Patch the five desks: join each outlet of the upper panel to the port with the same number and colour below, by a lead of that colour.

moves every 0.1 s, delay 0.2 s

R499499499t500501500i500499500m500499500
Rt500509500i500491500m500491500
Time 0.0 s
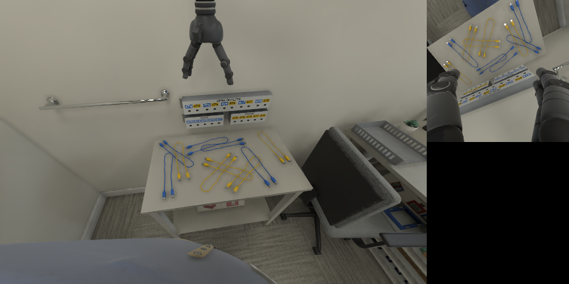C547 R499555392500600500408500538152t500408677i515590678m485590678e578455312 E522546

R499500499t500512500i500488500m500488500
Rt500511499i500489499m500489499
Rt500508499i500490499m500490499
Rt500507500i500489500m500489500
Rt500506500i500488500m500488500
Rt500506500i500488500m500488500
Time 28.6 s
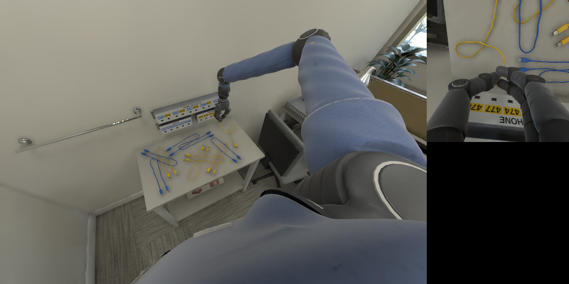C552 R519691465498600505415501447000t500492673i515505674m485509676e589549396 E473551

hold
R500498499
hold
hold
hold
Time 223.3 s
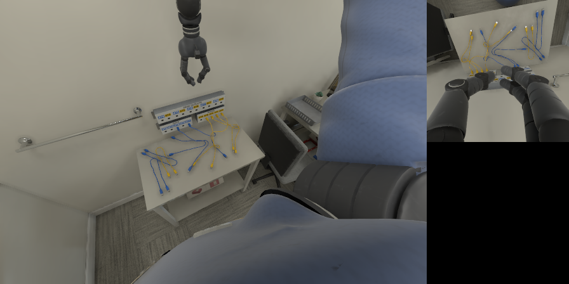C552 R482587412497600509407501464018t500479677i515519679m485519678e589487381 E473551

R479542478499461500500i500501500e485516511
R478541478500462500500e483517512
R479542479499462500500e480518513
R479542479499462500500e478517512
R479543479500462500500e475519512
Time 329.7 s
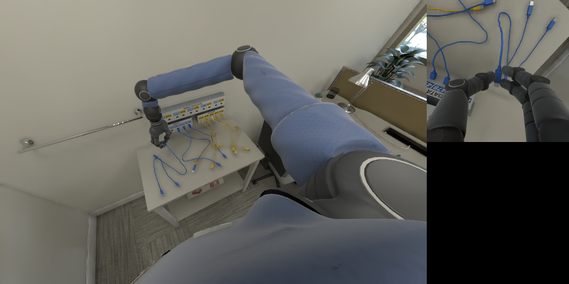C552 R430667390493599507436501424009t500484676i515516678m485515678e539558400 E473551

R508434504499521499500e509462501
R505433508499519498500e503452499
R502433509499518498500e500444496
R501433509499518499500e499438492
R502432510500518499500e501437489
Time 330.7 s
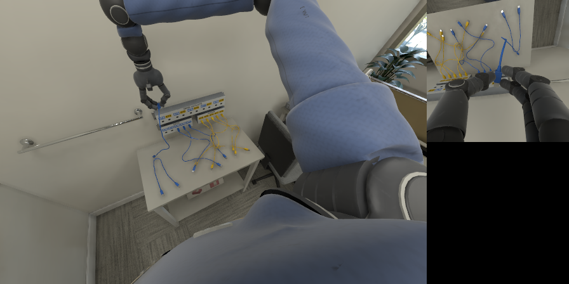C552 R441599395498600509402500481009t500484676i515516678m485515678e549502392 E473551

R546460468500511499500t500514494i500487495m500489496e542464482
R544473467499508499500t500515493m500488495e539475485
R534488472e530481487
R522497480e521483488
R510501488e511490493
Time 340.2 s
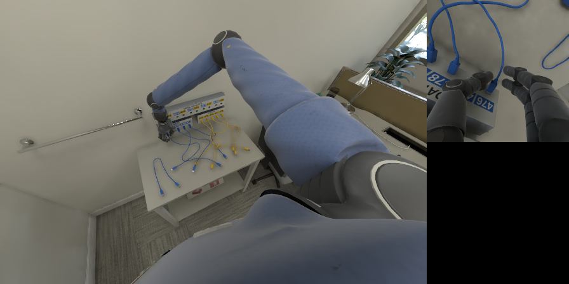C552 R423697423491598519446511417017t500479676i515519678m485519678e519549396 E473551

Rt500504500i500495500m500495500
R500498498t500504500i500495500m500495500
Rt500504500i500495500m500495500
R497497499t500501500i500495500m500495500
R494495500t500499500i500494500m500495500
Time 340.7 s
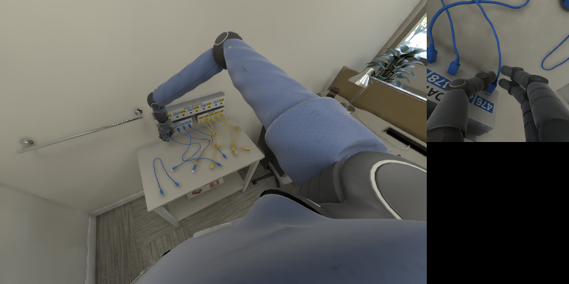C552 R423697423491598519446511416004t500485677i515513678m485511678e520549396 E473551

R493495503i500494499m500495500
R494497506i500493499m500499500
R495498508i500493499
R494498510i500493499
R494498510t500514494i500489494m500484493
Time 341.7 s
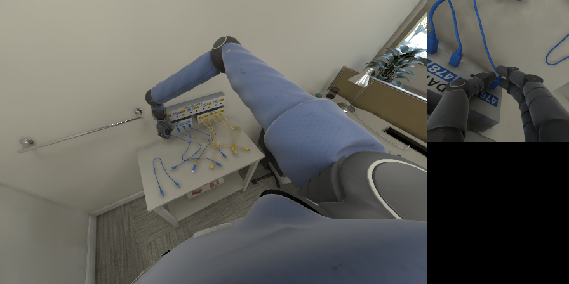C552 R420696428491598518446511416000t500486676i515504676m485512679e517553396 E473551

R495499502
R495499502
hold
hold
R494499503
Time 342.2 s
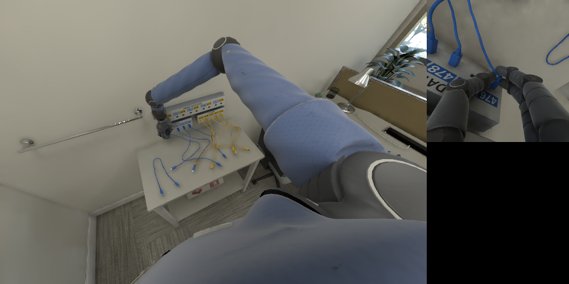C552 R419697428491598519446511417000t500486675i515504676m485512679e517553397 E473551

R493500505
hold
R492501504
hold
hold
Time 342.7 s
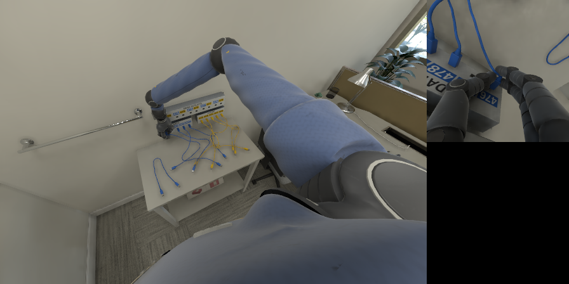C551 R419697429491598519446511417000t500486675i515504676m485512679e516554397 E473551

R496500501t500531483i500480489m500469484
R499497498t500516492i500495496m500485492
R501491496t500497499i500512501m500504497
R502483494t500491501i500518502m500511499
R505474488t500490501i500517501m500511499
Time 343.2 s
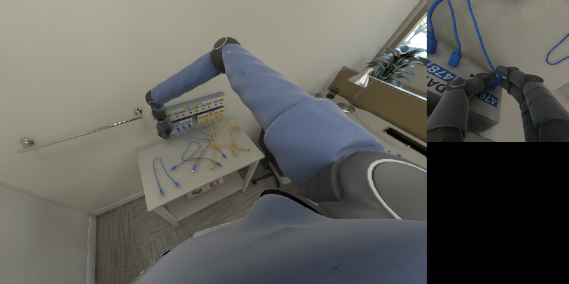C552 R420696427491598519446511417003t500484675i515508677m485513679e519553396 E473551

R507469480t500491502i500514501m500509500
R511476471t500497501i500505500m500503500e511483502
R513485467499496499500i500499500
R510494472498484499500m500499500
R507500479498471499500t500501500
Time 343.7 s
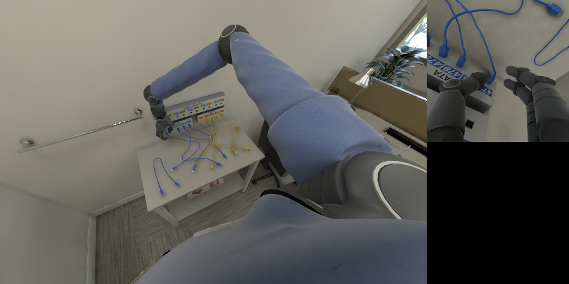C552 R425685417490598519448511415026t500475677i515525678m485524678e525543398 E473551

R507505477498463498500e514504503
R507506473498461498500e513509503
R508508468498461498500e509505502
R509508467498461498500e506506501
R509508466499461497500e504511501
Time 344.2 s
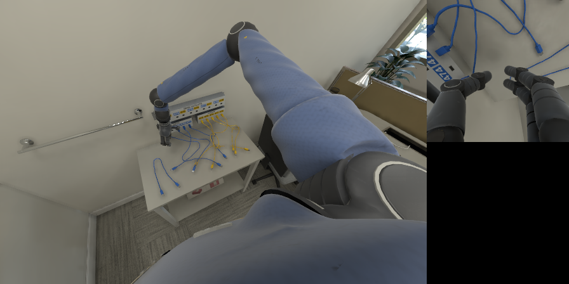C552 R429688403485599508509509401024t500476677i515523678m485523678e532543399 E473551

R509508467499461497500e498507500
R508508467499461498500e492497499
R508509467500460498500e485492497
R508508467501460497500e491504499
R509508466501461497500e491508499
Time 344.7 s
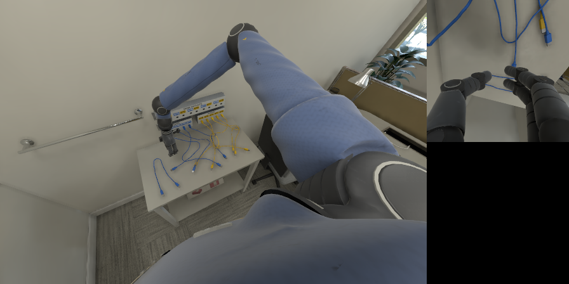C552 R433694386488599497573506432024t500476677i515523678m485523678e530543399 E473551

R509508467501461498500e485503497
R509509466502461498500e491512499
R508508466502461498500e499527501
R509508466502460498500e494520500
R508508468502461499500e487511497
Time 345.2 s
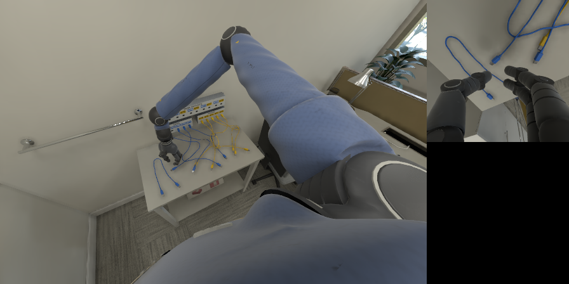C552 R439699369496600495600504498024t500476677i515523678m485523678e526549398 E473551

R506507470503461500500
R506508473503461500500
R505506478502462500500e489508498
R504505484502465500500
R504505486502471500500e504519501
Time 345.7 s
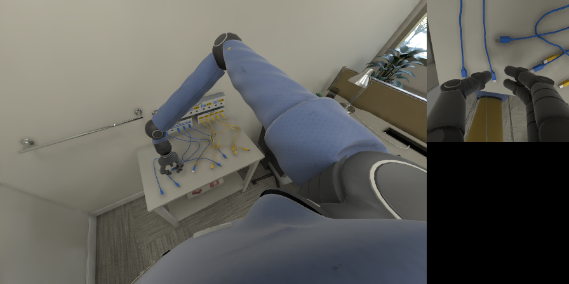C552 R443703355500600499576501565024t500476677i515523678m485523678e518551397 E473551

R505509482501483500500e503524500
R507517477e497523498
R504522482
R501521490
R501515495
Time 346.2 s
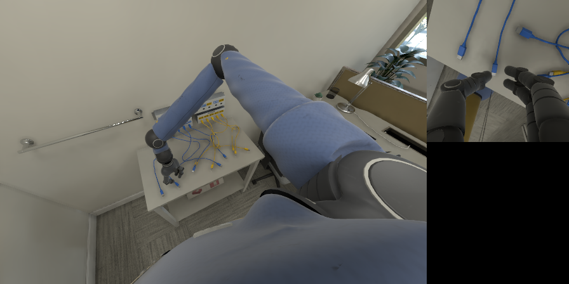C552 R445710346500600500556500583024t500476677i515523678m485523678e516561396 E473551

hold
hold
hold
R499508499t500502500i500498500m500498500
R499516499t500504499
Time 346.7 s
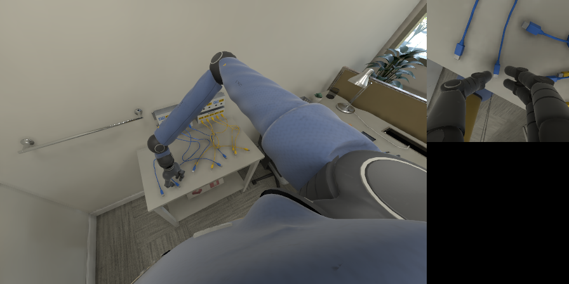C552 R445714345500600500556500583024t500476677i515523678m485523678e516564395 E473551

R500519499t500502500
R499516500t500503499i500498500m500498500
R499515499t500499500i500499500m500499500
R500513498e506519499
R500507499e510515501
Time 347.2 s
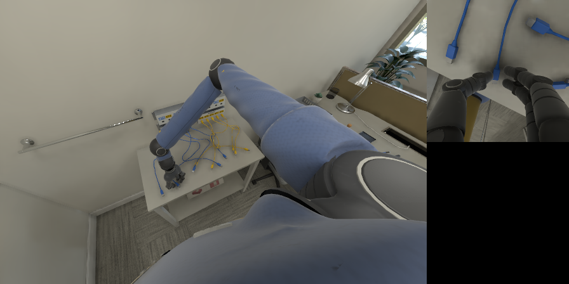C552 R445724345501600500556500583018t500479676i515520678m485520678e515571394 E473551

Ri500501501e506506501
hold
Rt500500501m500501501
Rt500503501i500498501m500497501
R500502499t500504501i500497501m500496501
Rt500505500i500496500m500495500
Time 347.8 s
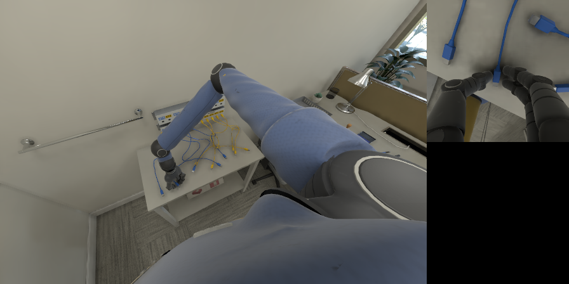C551 R445725346500600500556500583018t500478676i515519678m485520678e517574395 E473551

Rt500506500i500495500m500494500
R501502499501500500500t500506500i500495500m500494500
Rt500502500i500499500m500499500
R501503500t500505497i500497498m500498498
Rt500508496i500495497m500495497
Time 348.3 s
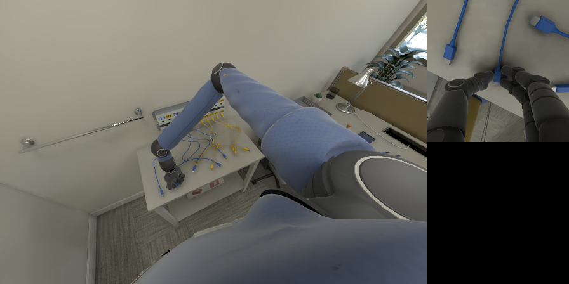C551 R445724345500600500556500583011t500481678i515516679m485515679e517574395 E473551

Rt500510496i500493497m500494497
R500501499t500511496i500492497m500493497
R500496499t500516494i500488496m500489496
R500491499t500517493i500488495m500488495
R500487499t500514494i500489496m500489496
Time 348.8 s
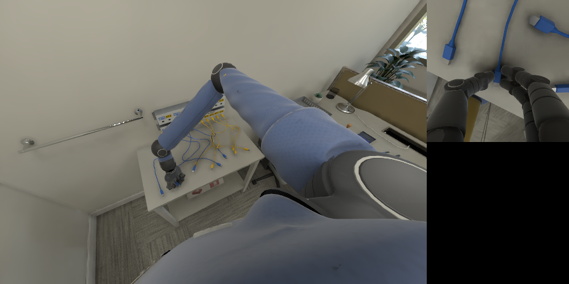C552 R445725345500600500556500583010t500483676i515516678m485514678e517573395 E473551

R500486498t500511496i500491497m500491497
R500491498
hold
R499499499
hold
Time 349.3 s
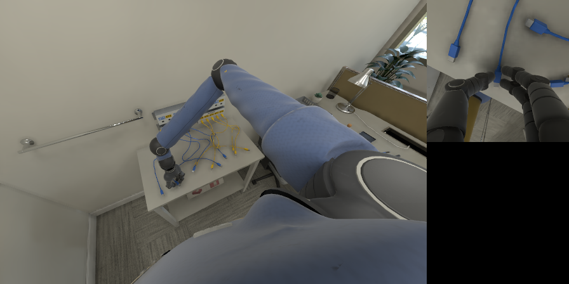C552 R445720345500600500556500583009t500483676i515516678m485514678e518570395 E473551

hold
hold
hold
R499499499
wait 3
R500493499
R500488499
R499483499
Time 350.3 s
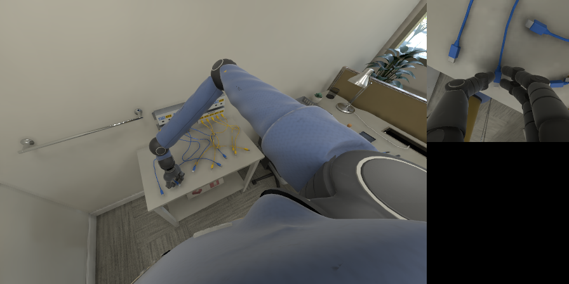C552 R445719345500600500556500583009t500483676i515516678m485514678e517570395 E473551

R499480498
R498470499
R497464502500501500500
R494466505499507499500t500512495i500490496
R490473508499515499500t500514494i500488495m500489496
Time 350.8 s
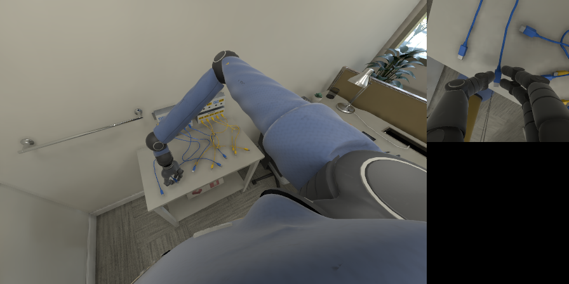C552 R445706346500600500556500583009t500483676i515516678m485514678e519561396 E473551

R488480509499525498500t500515493i500487495m500488495
R486484511499533498500t500514494i500489496m500489496e503499501
R484485513498538498500t500515493i500487495m500488495e504501501
R483484514498539498500t500516493e504502501
R482484516498538499500e505504501
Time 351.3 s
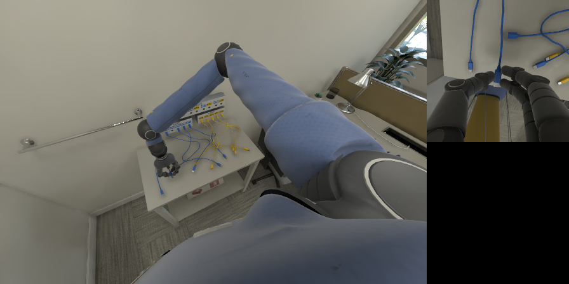C552 R438696352501600497589500546009t500483676i515516678m485514678e521557397 E473551

R482485516498538499500e509504502
R483485517498538500500
R484486518498538500500
R485486519498538500500
R485488520499538501500
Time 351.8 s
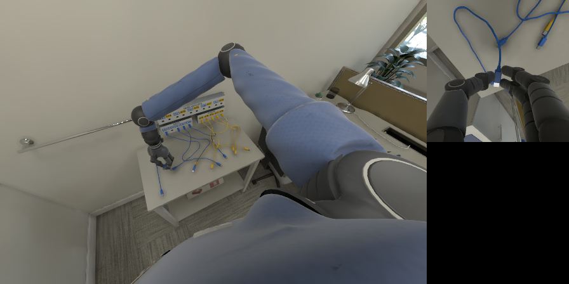C552 R429687361499600493597500478009t500483676i515516678m485514678e525559398 E473551

R485488523500538501500
R486487526500539500500
R486487529500539500500e506502501
R487489531500538500500
R489490534501538500500
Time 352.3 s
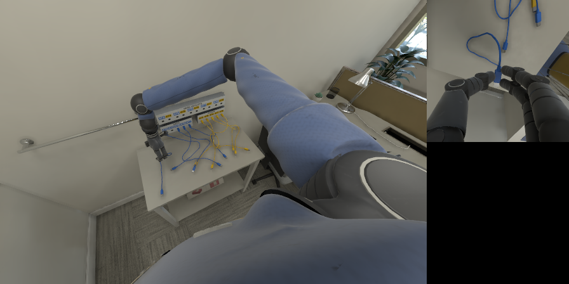C552 R422681374493600494559499419009t500483676i515516678m485514678e529562398 E473551

R491491535501539500500
R494493533501538500500
R498496532501538500500
R502498534501538499500e501507499
R507502535500538499500e500496500
